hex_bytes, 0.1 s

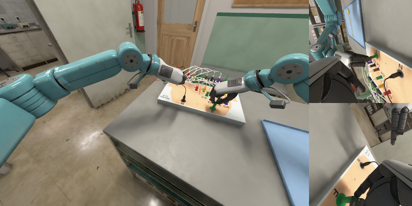R 277 309 340, 11 95 28, -92 0 39, 0, tips 15 36 124, 16 57 126, 6 43 74. L 96 227 387, 42 56 72, -86 0 50, 8, tips 15 -30 124, 15 -63 126, 7 -43 74. Base. Head 0 43. Camera 390, 0 68 73, 100 0 0

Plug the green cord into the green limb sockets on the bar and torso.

800800800800800800FFF800800800800800800800800800800800800800800800EAF800800800800800800800800800800800800800800
